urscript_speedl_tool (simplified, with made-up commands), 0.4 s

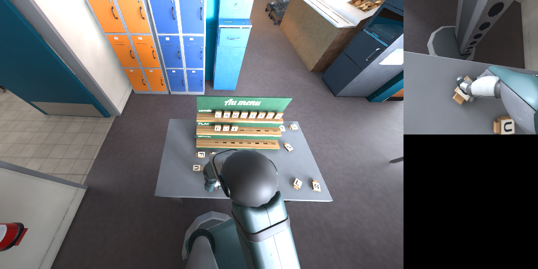R 78 819 194, 37 80 47, -49 60 -63, 0, tips 55 59 109, 21 42 64, 5 42 112. Base. Head 70 58. Camera 828, 0 84 54, 100 0 0

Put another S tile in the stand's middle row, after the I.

speedl(in_tool([-0.001, -0.025, -0.033, 0.00, 0.00, 0.00]), a=5)
rq_move(255)
set_thumb([0.005, -0.002, 0.000])
set_index([0.000, 0.000, 0.000])
set_middle([0.000, 0.000, 0.000])
set_base([0.000, 0.000, 0.000])
set_head([0.00, 0.00])
